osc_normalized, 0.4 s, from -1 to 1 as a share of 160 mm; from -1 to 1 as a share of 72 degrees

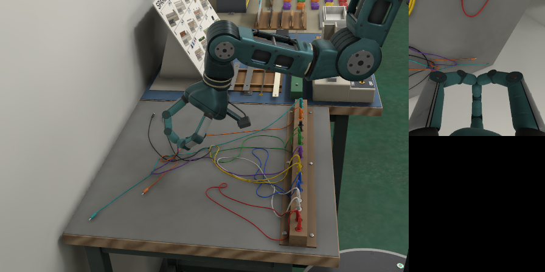R 516 131 96, 53 44 -72, 32 68 66, 3, tips 0 -10 136, 8 5 136, -9 5 137. Base. Camera 289 978 677, 16 -83 -54, -99 -16 -6

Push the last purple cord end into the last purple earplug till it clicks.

[-0.498, 0.048, -0.083, -0.261, 0.016, 0.553, 1.00, 0.000, 0.000, 0.000, 0.000, 0.000, 0.000, 0.000, 0.000, 0.000, 0.000, 0.000, 0.000]
